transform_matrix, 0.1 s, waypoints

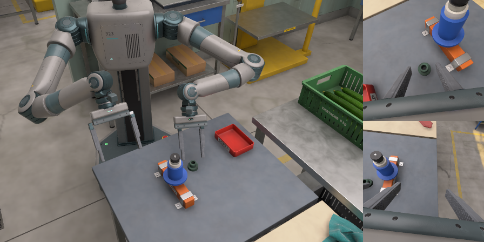R 714 -35 182, 56 18 -81, 30 -95 0, 128. L 659 239 57, 57 0 -82, -1 -100 0, 69. Base. Camera 1549 45 1049, -74 12 -66, 16 99 1
right matrix: 0.769 0.302 0.564 0.714 0.242 -0.953 0.180 -0.035 0.592 -0.002 -0.806 0.182; gripper: 0.128
left matrix: 0.819 -0.009 0.574 0.659 -0.009 -1.000 -0.004 0.239 0.574 -0.002 -0.819 0.057; gripper: 0.069
base: 0.000 0.000 0.000

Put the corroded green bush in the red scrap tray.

right matrix: 0.769 0.302 0.564 0.714 0.241 -0.953 0.181 -0.035 0.592 -0.003 -0.806 0.182
left matrix: 0.819 -0.009 0.574 0.663 -0.009 -1.000 -0.004 0.238 0.574 -0.002 -0.819 0.051; gripper: 0.057
